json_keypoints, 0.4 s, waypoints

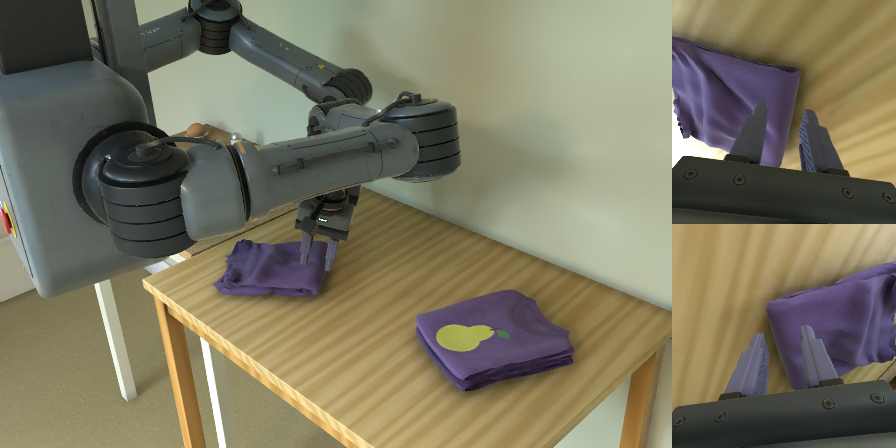R 401 52 73, -10 23 -97, -72 65 23, 35. L 473 134 73, -24 7 -97, 73 -65 -22, 35. Base. Camera -162 -980 777, 45 76 -47, 85 -53 -5
{"right": {"points": [413.1, 25.2, 189.2, 421.5, 34.4, 66.7, 381.4, 70.4, 79.2]}, "left": {"points": [501.3, 126.5, 189.0, 492.9, 116.4, 66.5, 452.6, 152.5, 78.9]}, "base": [0.0, 0.0, 0.000]}

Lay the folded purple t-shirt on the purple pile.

{"right": {"points": [416.0, 27.7, 142.9, 423.9, 37.2, 20.4, 382.4, 71.6, 32.9]}, "left": {"points": [501.3, 130.1, 142.1, 494.0, 120.4, 19.4, 452.1, 155.3, 32.0]}, "base": [0.2, -0.2, 0.000]}
